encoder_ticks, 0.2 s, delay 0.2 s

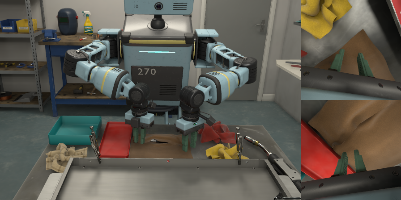R joints 113 20 -107 93 -90 74 -83, 487 -64 43, 0 0 -100, 40 92 0, 18. L joints 109 26 -98 82 -92 81 -82, 556 135 58, 0 0 -100, 66 -75 0, 35. Torso joints 445. Base. Camera 1607 13 659, -93 -3 -36, -3 100 1
3335,2273,835,3112,1022,2888,1107,18,3286,2342,936,2981,1002,2966,1116,35,445,0,0,2048

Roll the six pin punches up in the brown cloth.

3328,2259,843,3036,1034,2896,1211,23,3281,2332,940,2952,1002,2967,1213,35,445,0,0,2048
